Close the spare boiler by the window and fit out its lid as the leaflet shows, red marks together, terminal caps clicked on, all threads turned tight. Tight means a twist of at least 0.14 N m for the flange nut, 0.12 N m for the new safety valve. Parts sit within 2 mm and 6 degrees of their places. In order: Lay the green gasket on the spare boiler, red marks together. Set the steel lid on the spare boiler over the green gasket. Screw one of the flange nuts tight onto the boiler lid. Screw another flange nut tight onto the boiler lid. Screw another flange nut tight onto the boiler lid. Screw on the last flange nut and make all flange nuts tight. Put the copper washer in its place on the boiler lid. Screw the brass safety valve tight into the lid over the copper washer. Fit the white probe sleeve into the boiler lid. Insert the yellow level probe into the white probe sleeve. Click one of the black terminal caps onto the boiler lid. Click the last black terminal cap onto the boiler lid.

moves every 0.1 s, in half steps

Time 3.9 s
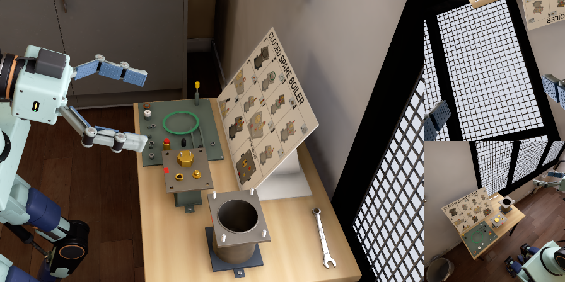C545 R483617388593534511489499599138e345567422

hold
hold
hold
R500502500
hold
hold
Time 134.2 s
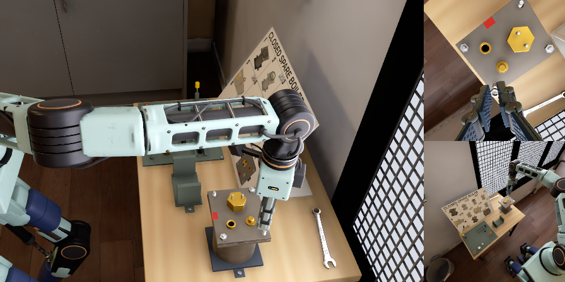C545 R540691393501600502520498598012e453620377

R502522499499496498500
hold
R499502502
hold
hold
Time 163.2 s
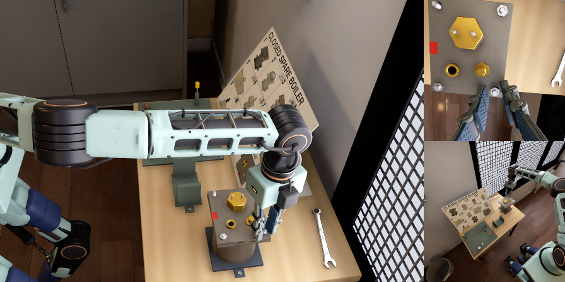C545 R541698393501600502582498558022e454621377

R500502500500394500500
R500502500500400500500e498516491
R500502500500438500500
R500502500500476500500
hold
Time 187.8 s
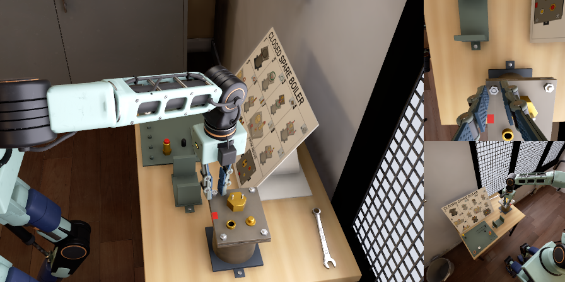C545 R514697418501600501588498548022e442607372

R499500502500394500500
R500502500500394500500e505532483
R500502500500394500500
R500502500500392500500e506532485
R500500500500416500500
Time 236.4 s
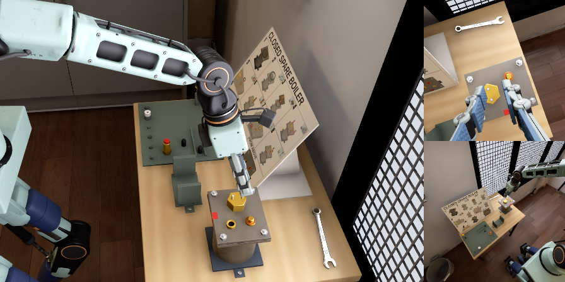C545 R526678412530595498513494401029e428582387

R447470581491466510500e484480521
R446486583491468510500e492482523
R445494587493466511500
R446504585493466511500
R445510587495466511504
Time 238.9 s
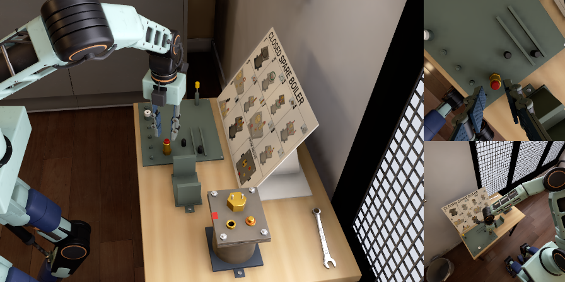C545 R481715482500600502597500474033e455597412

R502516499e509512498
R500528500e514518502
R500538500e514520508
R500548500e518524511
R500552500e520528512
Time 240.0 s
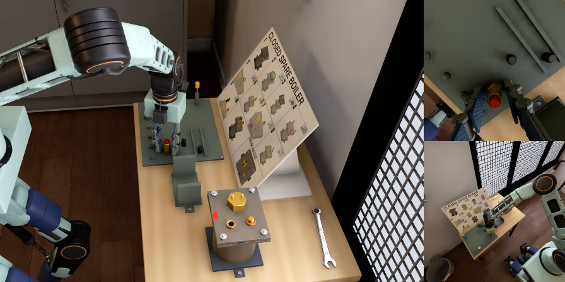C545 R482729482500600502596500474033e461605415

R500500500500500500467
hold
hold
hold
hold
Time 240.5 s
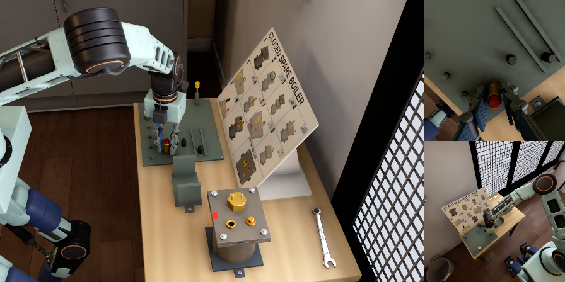C545 R482729482500600502596500474022e461605415

hold
hold
hold
R500484500
R500466500500498500500
R501446496500492500500
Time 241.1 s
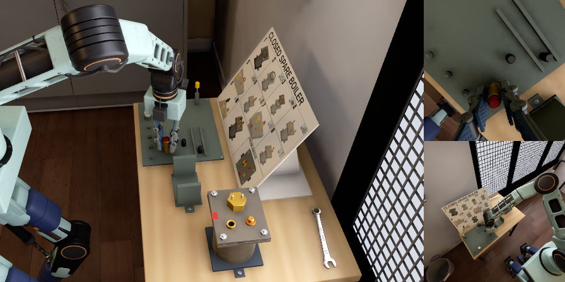C545 R482726482501600502597500474022e459603414

R504434493500482500500e478472473
R513424483500472500500e475476462
R520420472500468500500e473478453
R526424459499466502500
R530432452498464501500
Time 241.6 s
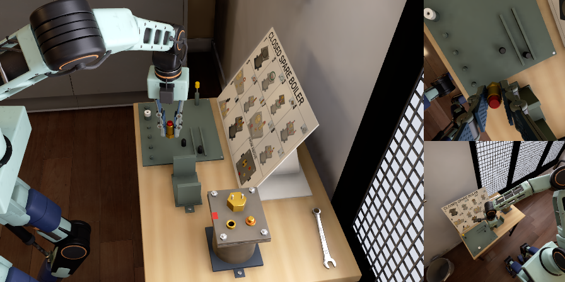C545 R485706475501600502600499499022e452596404

R535438447498462499500
R538440444500464500500
R539446440499464502500e483506450
R542450439499464502500e485510455
R543454435498464499500e486510459
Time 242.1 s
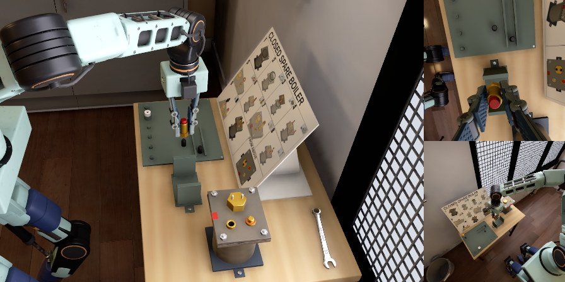C545 R495690460501600502594499533022e446595391

R543456435498464499500
R545460434500464500500
R546462432500464500500
R546468430498464499500
R546470430498464499500e499522473
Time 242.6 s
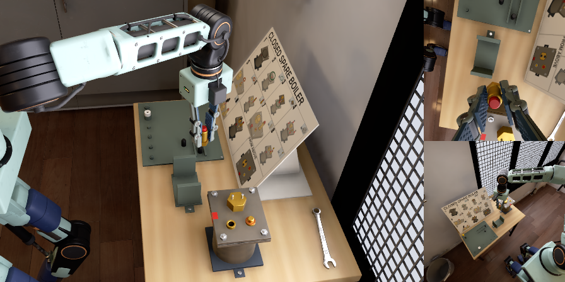C545 R507679441501600501578498563022e443599381

R549474428498464499500
R549478426500464500500
R547484428500464500500
R547488426499464498500
R549496426499464498500e512530487
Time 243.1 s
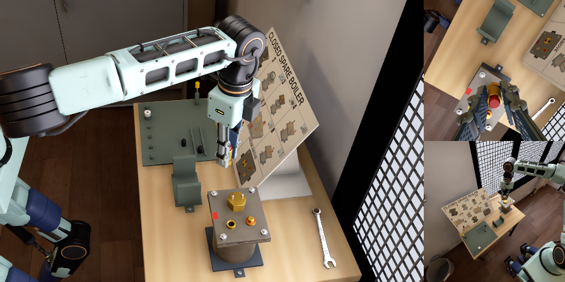C545 R521674421501600502552498585022e444605376

R549504426498464499500e515536490
R546520430498464499500
R543534435498464499500
R535552449499464498500
R524564465499466498500
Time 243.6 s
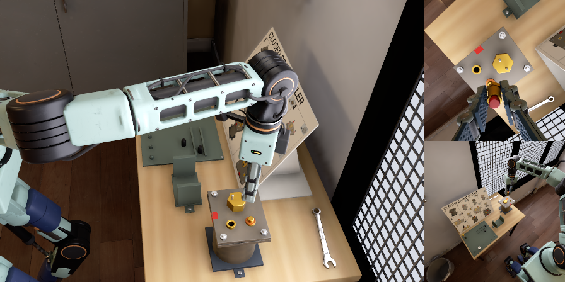C545 R532680403501600502521498598022e449616374

R511558482499478498500
R504542495501490498500e503526488
R500522500500496500500
R500508500
hold
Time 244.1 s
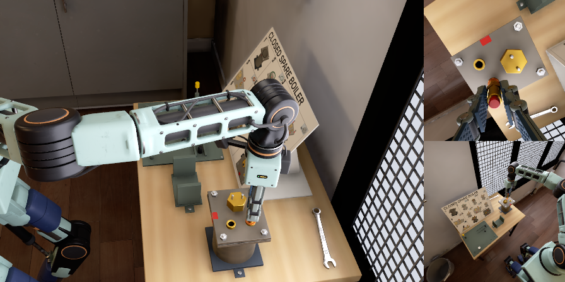C545 R534690400501600501510498600022e450621372

hold
R501506498
R501514498
R501520498
R500518500
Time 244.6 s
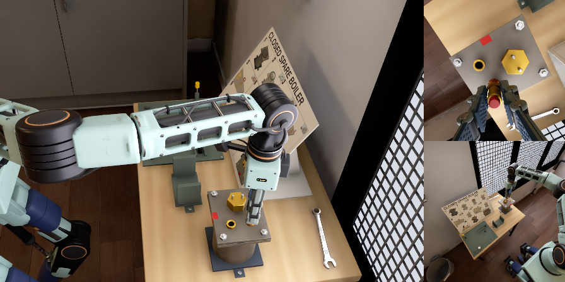C545 R534692400501600501510499600022e450622372

R499512502
R500506500
hold
hold
R502502501501544498500
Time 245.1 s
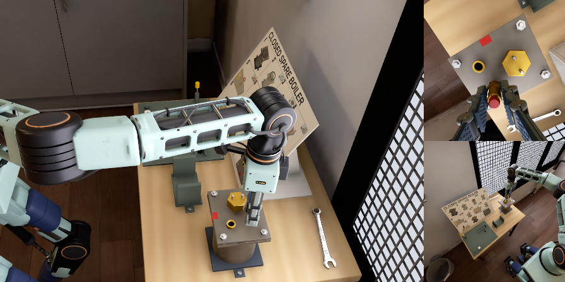C545 R534694400501600501510499600022e451623371

R502502501501588498500e498488501
R502500501500602500500
R502500501500606500500
R500500500500606500500e498484508
R500500500500606500500
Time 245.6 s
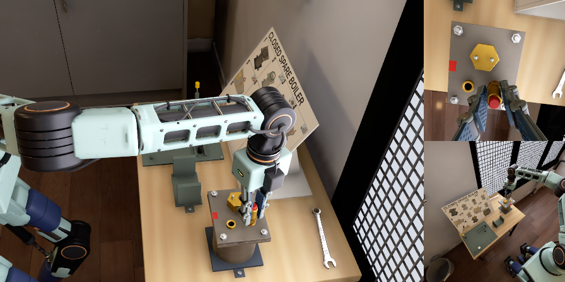C545 R534694400501600501589498545022e450619373

R500500500500606500500e498484508
R500500500500606500500
R500500500500604500500
R500500500498602499500e499484510
R500500500498606499500
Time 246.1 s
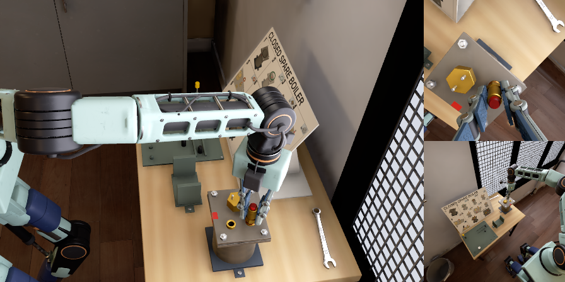C545 R534694400501600501587499450022e450614376

R500500500501606498500
R500500500501606498500
R500500500500606500500e500484515
R500500500500606500500
R500500500500604500500
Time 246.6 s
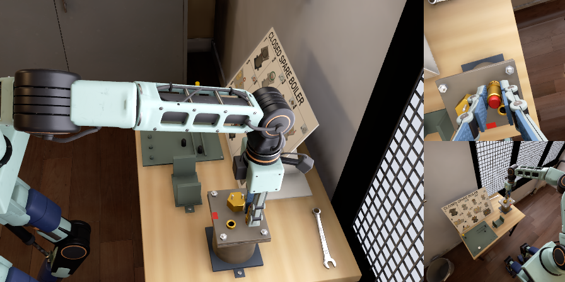C545 R534695401502600501506501400022e449608380

R500500500500606500500e502484517
R500500500500606500500
R500500500500604500500
R500500500500604500500e501484519
R500500500500604500500
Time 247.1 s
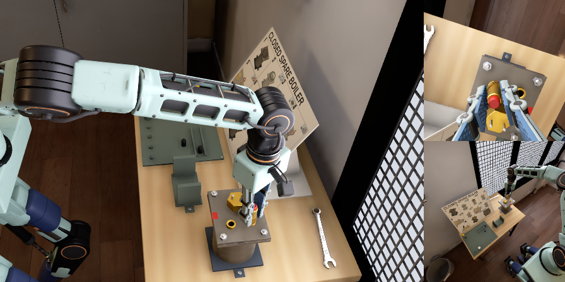C545 R534695401501600501426502433022e450604385

R500500500500606500500
R500500500501606498500e501486519
R500500500501604498500
R500500500501606498500
R500500500500600500500
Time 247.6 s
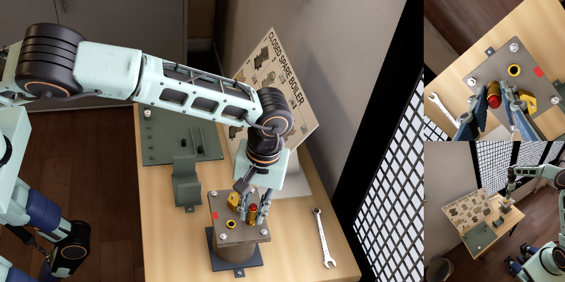C545 R534695401501600502406501534022e450600391

R502500501498560499500
R502500501498522499500
hold
hold
R500500500500500500510
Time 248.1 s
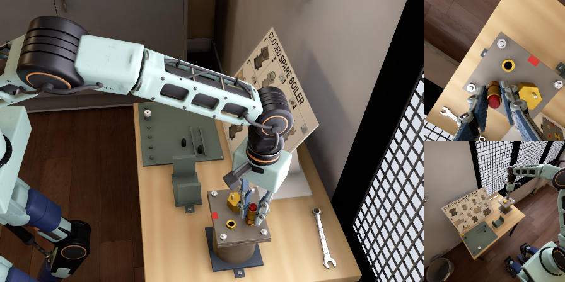C545 R534695401501600501414500551022e450599394

R500500500500500500508
hold
hold
R500500500500492500500
R500500500500454500500e498508483
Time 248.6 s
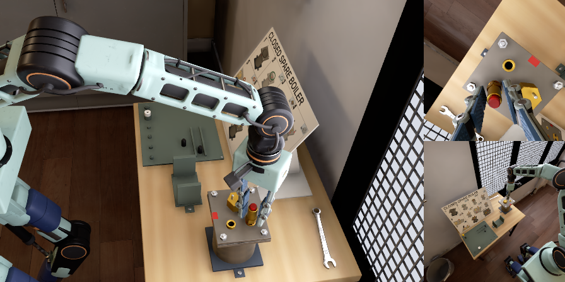C545 R534695401501600501411500545030e450599394

R500500500500416500500
R501500498500396500500
R500498500500392500500e499516475
R500498500500394500500
R500500500500394500500
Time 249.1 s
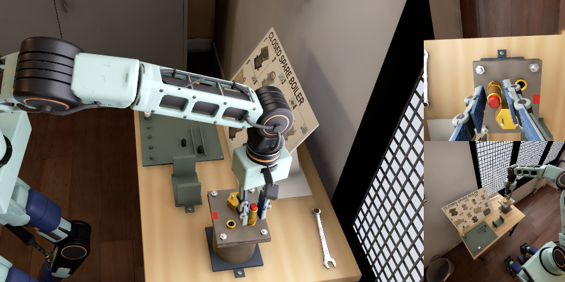C545 R534695401502600501412502452030e450602387

R500500500500392500500e501518475
R500500500499394502500
R500502500499394502500
R499502502500392500500e499520479
R500500500500392500500
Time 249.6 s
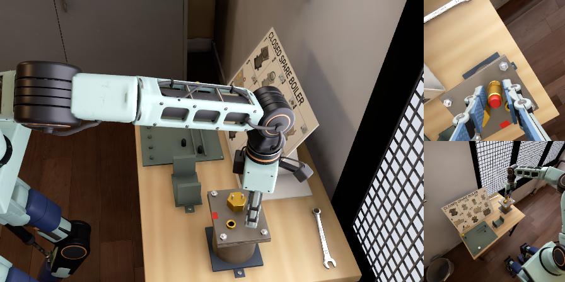C545 R534695401502600501494501400030e450607382

R501500498500394500500
R500500500500394500500e501522480
R500500500500394500500
R500500500499394502500
R499500502500394500500e503518488
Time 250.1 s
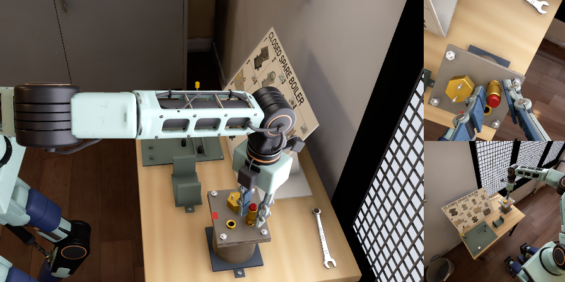C545 R534694400501600501581500441030e450612377

R499502502500392500500
R501502498500392500500e502522486
R500500500500392500500
R500500500498394499500e501520488
R500500500498392499500
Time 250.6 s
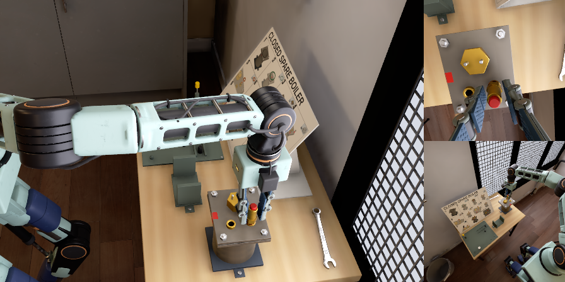C545 R534694400502600501593498537030e450617374

R502500501500394500500
R500502500500394500500e503520490
R498502499500394500500
R500502500500392500500
R500500500500402500500e504516495
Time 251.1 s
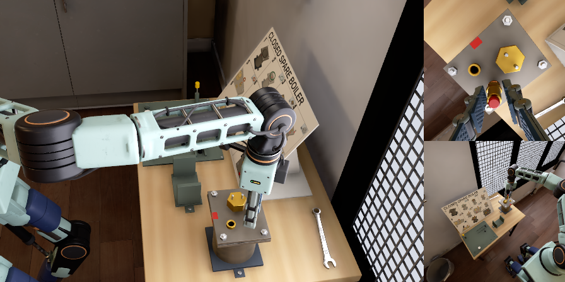C545 R534694400502600501520498598030e450622371

R500502500500436500500
R500502500
hold
hold
R500500500500500500470
hold
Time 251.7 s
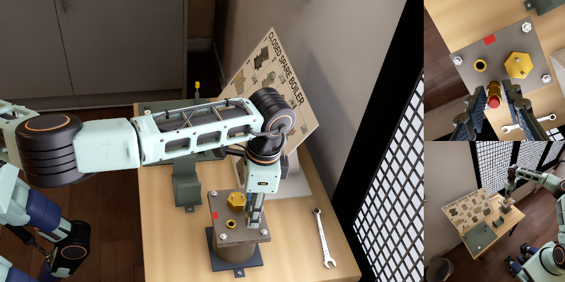C545 R534695400502600502501498600029e450624371

hold
hold
hold
hold
R500500500500524500500
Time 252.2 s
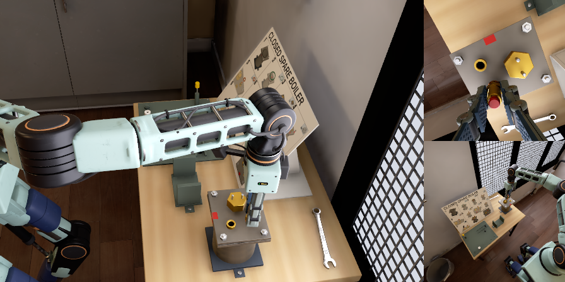C545 R534695400502600502501498600022e450624371

R500500500500566500500e501492504
R500500500500596500500
R500500500500606500500e500484508
R500500500500606500500
R500500500500606500500e500484508
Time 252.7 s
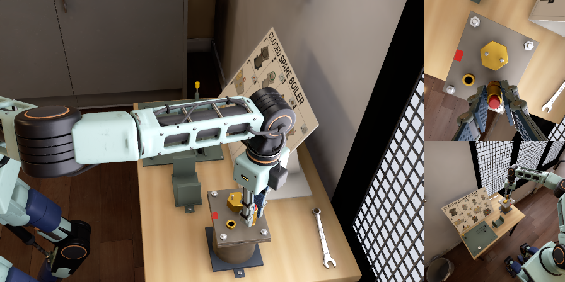C545 R534695400502600501575498567022e450620372

R499500502500606500500
R499500502500608500500e500484508
R499500502500606500500
R499500502500608500500
R500500500500606500500e499482512
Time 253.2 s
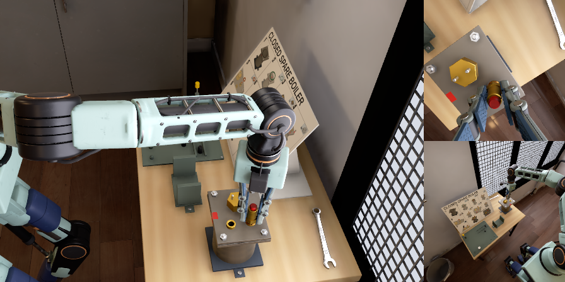C545 R534695400501600501596499473022e450615375

R500500500500608500500
R500500500500608500500e499484512
R502500501500606500500
R502500501500606500500
R502500501501606498500e498480514
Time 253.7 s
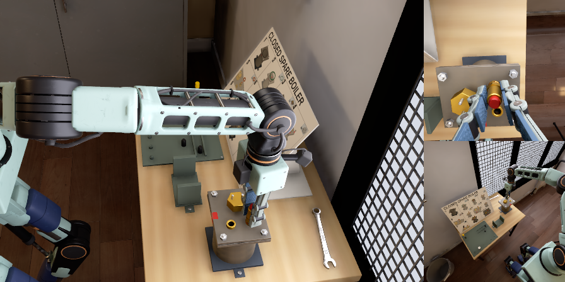C545 R534695400501600501538501407022e450610379

R502500501501606498500
R502500501500606500500
R502500501500608500500e499484518
R500500500500608500500
R500500500498606499500
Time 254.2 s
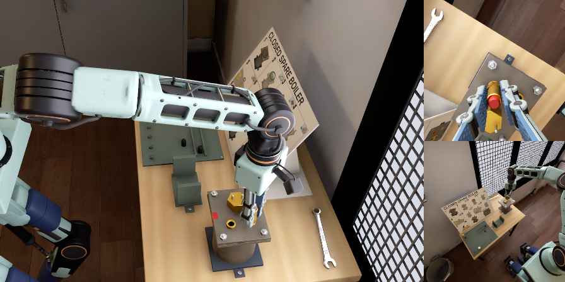C545 R534695401501600502435502424022e450605384

R500500500498608499500e499482518
R500500500501608498500
R500500500500606500500
R500500500500606500500
R500498500498606499500e501486521
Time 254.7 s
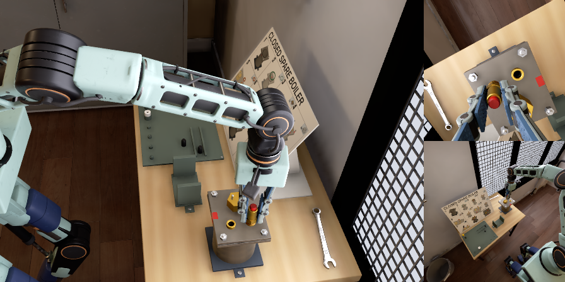C545 R534696401501600502401501515022e450600390

R500498500498584499500
R500498500500540500500
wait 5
R500496500
hold
hold
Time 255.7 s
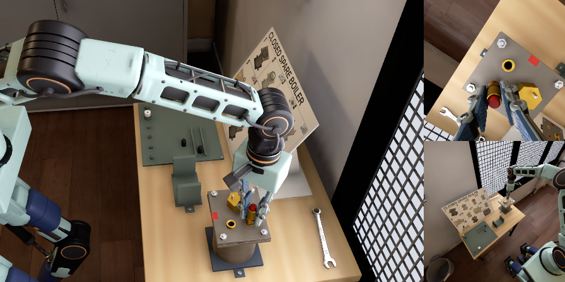C545 R534696401501600501414500551022e450599392

R500496500500500500510
R500496500500500500508
hold
hold
R500502500500476500500
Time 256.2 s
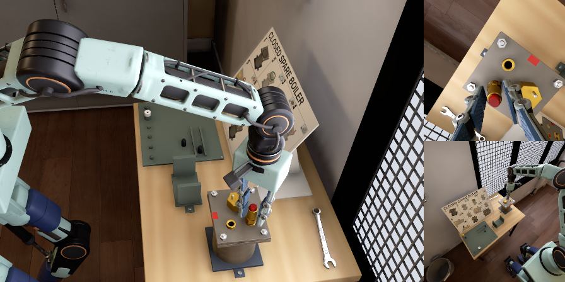C545 R534695401501600501413500549030e450599392

R500500500500434500500
R500500500500404500500
R500500500500394500500e497516474
R498500499500392500500
R499500498500394500500
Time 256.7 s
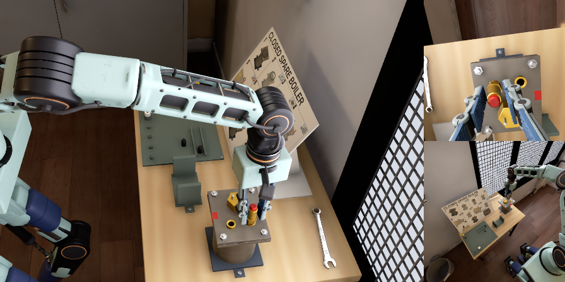C545 R534695401501600501408502461030e450602387

R500500500500394500500e500518477
R500500500500392500500
R501500498500392500500e502522478
R500500500498394499500
R500500500498392499500
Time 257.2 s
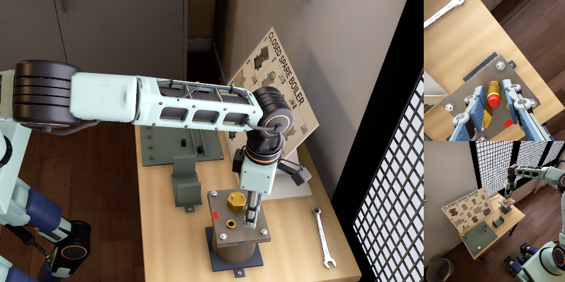C545 R534695401502600501484501401030e449607382

R500500500499392502500e503522482
R500500500499394502500
R502502501500396500500e503522482
R499500502500394500500
R500500500500392500500
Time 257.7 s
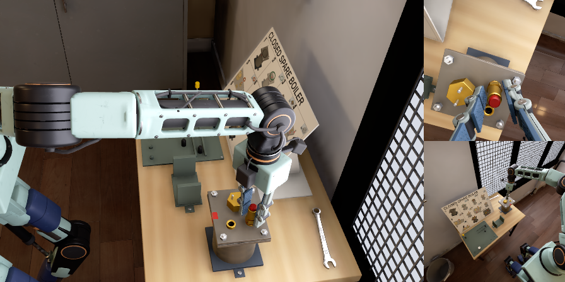C545 R534694400502600501575500434030e450612377

R500500500500394500500e502522486
R500500500500394500500
R501502498500394500500
R500500500498392499500e503520488
R499500502498392499500
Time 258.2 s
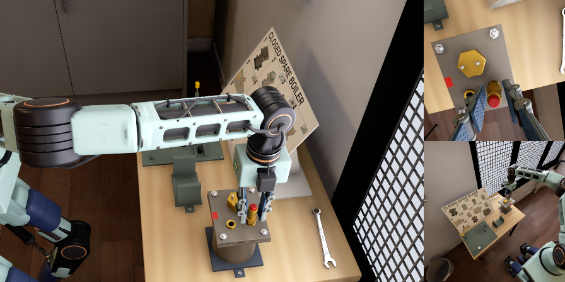C545 R534694400502600501596498527030e450617374

R500500500500392500500
R500500500500392500500e503520490
R500502500500392500500
R500502500500394500500
R500502500500394500500e504518495
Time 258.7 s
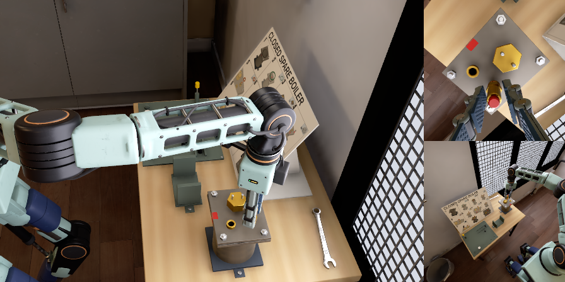C545 R534694400502600502528498596030e450622371

R500502500498420499500
R500502500500460500500
hold
hold
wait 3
R500502500
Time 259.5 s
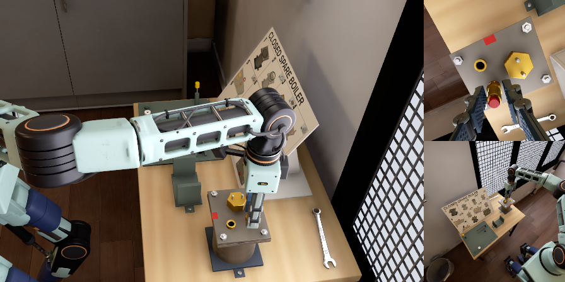C545 R534695400502600502501498600030e450624371

hold
hold
hold
R500500500500500500470
hold
hold
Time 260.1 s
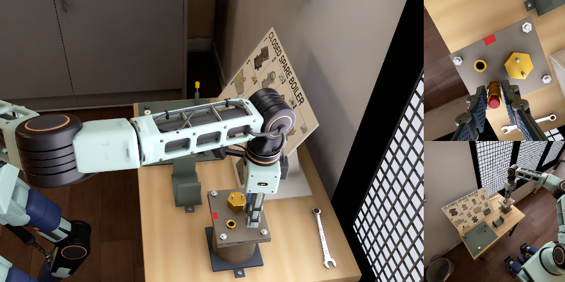C545 R534695400502600502501498600023e450624371

hold
hold
hold
R500500500500524500500
R500500500500566500500e501494502
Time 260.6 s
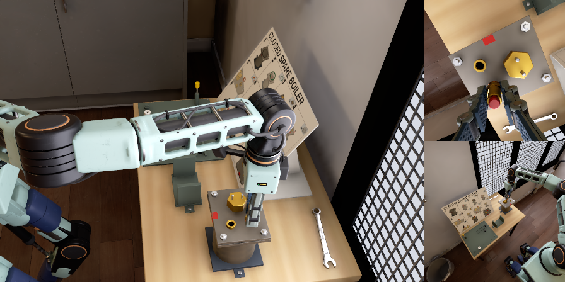C545 R534695400502600502508498600022e450623371

R500500500500596500500
R500500500500608500500
R500500500500608500500e500484508
R502500501500608500500
R502500501500606500500e500486508
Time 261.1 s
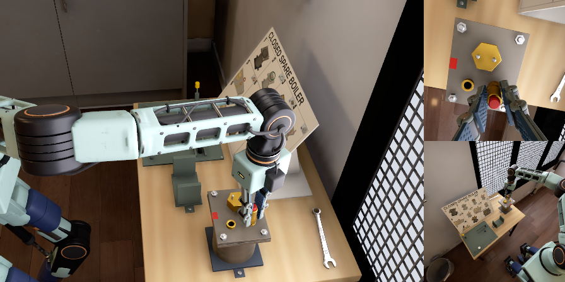C545 R534695400501600501587498550022e450619373

R500500500500606500500
R500500500500606500500
R502500501500606500500e499484512
R502500501500608500500
R500500500500606500500e499482512
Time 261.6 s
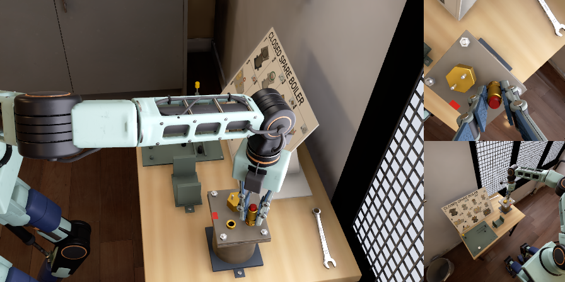C545 R534695400501600501589499455022e450614376

R500500500500608500500
R500500500500606500500e501482513
R500500500500606500500
R500500500500608500500
R502500501500608500500e500484516
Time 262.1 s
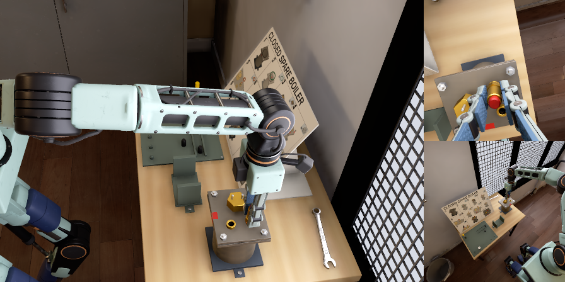C545 R534695400501600501509501400022e450609380

R502500501500608500500
R500500500500608500500
R500500500500606500500e499482518
R500500500500606500500
R500500500500606500500e499484518
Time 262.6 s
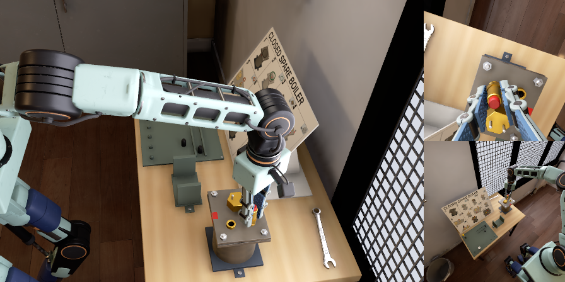C545 R534696401501600502420502440022e450604385

R500500500498606499500
R500500500498606499500
R500500500500606500500e501486521
R500500500501608498500
R500500500498582499500
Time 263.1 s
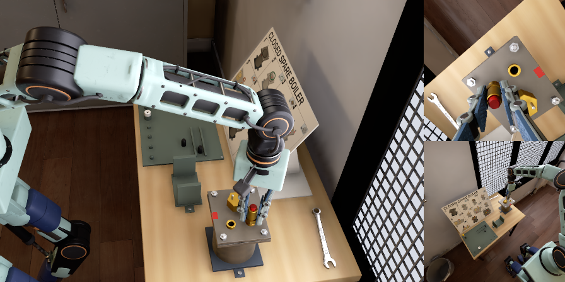C545 R534696401501600502406500535022e450600391

R500500500498538499500
hold
R500500500500502500500
hold
hold
